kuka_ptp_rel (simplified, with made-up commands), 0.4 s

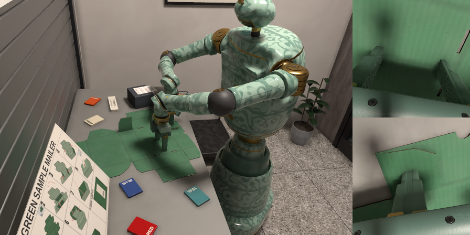R joints 68 39 -78 117 98 -103 106, 411 -115 20, 0 14 -99, -1 99 14, 0. L joints 97 8 -111 78 114 -81 93, 516 17 15, 0 0 -100, 0 100 0, 75. Torso joints 262. Base. Camera 887 953 790, -36 -76 -53, -92 40 5

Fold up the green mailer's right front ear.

R: PTP_REL {A1 7.31, A2 -0.81, A3 -0.91, A4 1.68, A5 8.47, A6 -5.34, A7 3.65}
L: PTP_REL {A1 0.03, A2 0.02, A3 0.00, A4 0.06, A5 -0.01, A6 0.00, A7 0.05}
